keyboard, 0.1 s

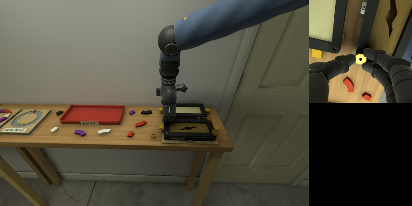R 56 465 546, 0 100 -1, 13 -1 -99, 13, tips 0 -21 176, 15 14 178, -15 14 177. Base. Head 2 35. Camera 1413, 0 58 82, 100 0 0

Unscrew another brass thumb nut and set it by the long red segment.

> s1 i1 q10 x13
